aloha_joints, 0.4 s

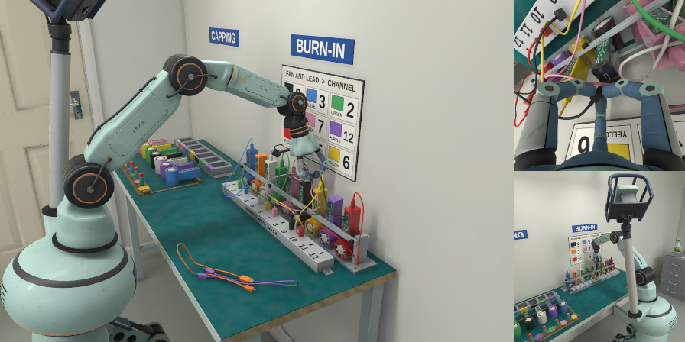R joints 4 32 73 -15 54 -23, 619 -96 174, 20 -24 -95, 88 47 7, 11, tips 0 -14 133, 12 7 131, -9 8 133. Torso joints 208. Base. Camera -134 -1077 683, 45 81 -37, 87 -49 -1
[0.064, 0.554, 1.275, -0.268, 0.934, -0.398, 0.07, 0.000, -0.014, 0.133, 0.012, 0.007, 0.131, -0.009, 0.008, 0.133, 0.208, 0.000, 0.000, 0.000]

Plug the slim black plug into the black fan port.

[0.067, 0.546, 1.261, -0.264, 0.954, -0.408, 0.00, 0.000, -0.011, 0.131, 0.012, 0.007, 0.130, -0.006, 0.004, 0.130, 0.208, 0.000, 0.000, 0.000]
